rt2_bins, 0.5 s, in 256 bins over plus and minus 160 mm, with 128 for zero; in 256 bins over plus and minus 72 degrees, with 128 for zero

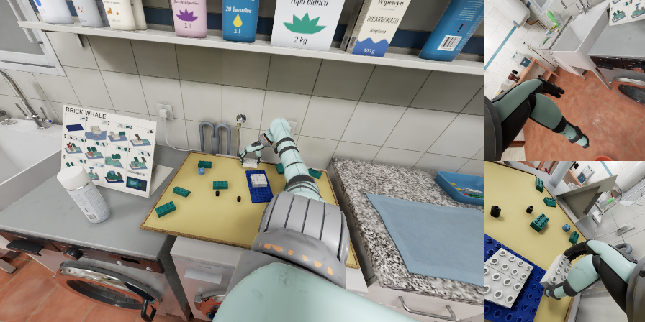R 265 -701 925, 1 0 -100, 94 34 1, 59, tips 13 4 105, 20 75 105, 5 75 105. L 541 148 1095, 0 0 -100, -100 0 0, 81, tips 13 10 103, 18 -89 104, 3 -90 105. Base. Head -66 36. Camera 69 -82 1432, 28 -74 -61, -91 -41 7

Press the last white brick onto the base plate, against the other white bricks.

0 104 127 121 128 128 145 115 128 128 128 128 128 128 128 128 128 128 128 128 128 128 128 0 128 128 128 128 128 128 128 128 128 128 128 128 128 128
